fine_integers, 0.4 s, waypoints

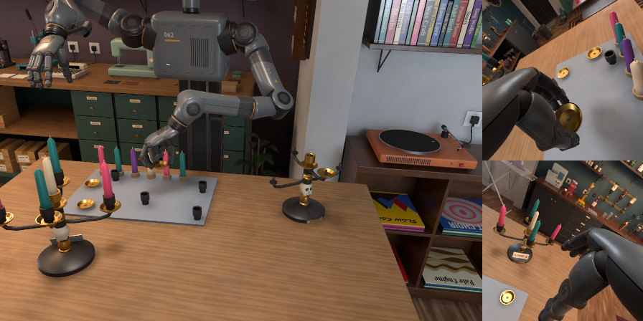R 522 -299 1254, 15 13 -98, 99 -8 14, 96, tips 17 -13 122, 29 106 123, 6 107 125, -18 107 121. L 495 -18 994, 1 -2 -100, -43 90 -3, 45, tips 16 -9 124, 26 -71 125, 6 -71 125, -13 -42 58. Camera 1568 350 1557, -89 -8 -44, -11 99 3
52247,-29917,125407,22777,21304,3142,9600,1686,-1270,12194,2906,10597,12349,560,10701,12461,-1797,10680,12108,49485,-1838,99408,-6981,30536,-427,4524,1608,-940,12366,2572,-7108,12474,560,-7121,12453,-1343,-4169,5770

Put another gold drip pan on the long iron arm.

52233,-29919,125404,22776,21291,3129,9600,1682,-1267,12195,2905,10593,12350,560,10697,12462,-1797,10676,12109,49893,12576,103915,-7188,30593,-271,3045,1697,-1734,12348,2574,-6633,12384,560,-6767,12357,-1324,-4105,5827
